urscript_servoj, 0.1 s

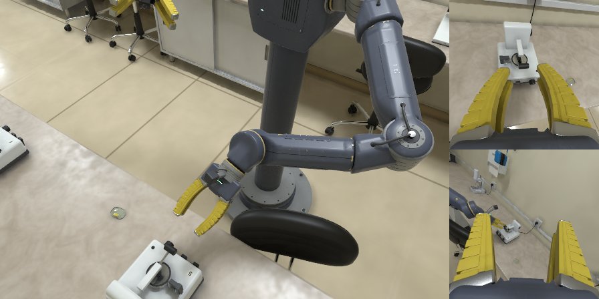R joints 79 59 -67 140 43 -45 -123, 541 -111 1303, 70 71 -7, 69 -65 32, 110. L joints 65 43 -83 103 34 -64 -75, 753 208 963, 83 -13 -54, 0 -97 24, 51. Camera 1006 538 1711, -50 -42 -76, -65 76 0
servoj([1.3777, 1.0358, -1.1640, 2.4510, 0.7434, -0.7919, -2.1533]) # right
rq_move(0) # right
servoj([1.1408, 0.7522, -1.4409, 1.7964, 0.5996, -1.1147, -1.3066]) # left
rq_move(138) # left

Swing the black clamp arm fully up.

servoj([1.3772, 1.0363, -1.1638, 2.4509, 0.7427, -0.7900, -2.1540]) # right
servoj([1.2043, 0.6546, -1.4918, 1.7067, 0.7829, -1.3005, -1.3417]) # left
rq_move(139) # left
